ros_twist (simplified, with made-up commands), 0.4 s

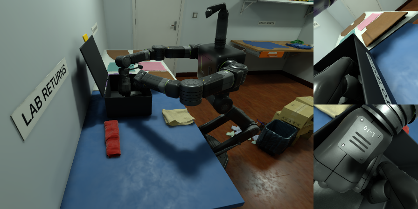R 611 -6 52, -2 -38 -93, 0 93 -38, 0, tips 16 40 123, 17 55 124, 7 45 63, -10 43 56, -22 42 51. L 515 -8 52, -3 -15 -99, 0 99 -15, 0, tips 15 -39 123, 17 -55 124, 7 -45 63, -10 -43 56, -22 -42 51. Base. Camera 621 927 577, -18 -83 -53, -98 18 5

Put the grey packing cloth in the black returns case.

right_twist: {linear: {x: 0.000, y: 0.014, z: -0.020}, angular: {x: 0.00, y: 0.00, z: 0.00}}
right_gripper: {position: 0.000}
right_thumb: {thumb_x: 0.000, thumb_y: 0.000, thumb_z: 0.000}
right_index: {index_x: 0.000, index_y: 0.000, index_z: 0.000}
right_middle: {middle_x: 0.000, middle_y: 0.000, middle_z: 0.000}
right_ring: {ring_x: 0.000, ring_y: 0.000, ring_z: 0.000}
right_little: {little_x: 0.000, little_y: 0.000, little_z: 0.000}
left_twist: {linear: {x: 0.000, y: 0.014, z: -0.019}, angular: {x: 0.02, y: 0.01, z: 0.00}}
left_gripper: {position: 0.000}
left_thumb: {thumb_x: 0.000, thumb_y: 0.000, thumb_z: 0.000}
left_index: {index_x: 0.000, index_y: 0.000, index_z: 0.000}
left_middle: {middle_x: 0.000, middle_y: 0.000, middle_z: 0.000}
left_ring: {ring_x: 0.000, ring_y: 0.000, ring_z: 0.000}
left_little: {little_x: 0.000, little_y: 0.000, little_z: 0.000}
cmd_vel: {linear: {x: 0.000, y: 0.000}, angular: {z: 0.000}}
